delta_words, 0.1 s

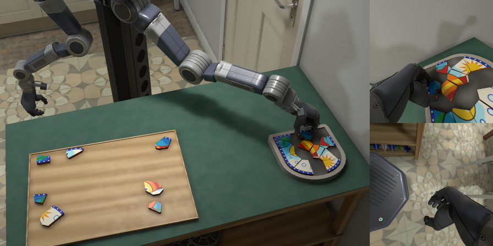R -676 1439 1432, 27 83 49, -40 56 -72, 32, tips 15 23 124, 21 70 125, 4 70 125, -12 70 122, -28 73 109. L 392 1131 986, 7 98 -18, -93 0 -38, 19, tips 16 -24 124, 15 -70 125, 6 -44 66, -10 -42 59, -21 -41 53. Base. Camera 1984, -1 74 68, 100 2 0

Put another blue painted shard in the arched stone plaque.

R right 0 close 1t500499500i500500500m500500500r500500500l500500500 L down 2 close 15t500495499i501505499m500500500r500500500l500500500 B500500500
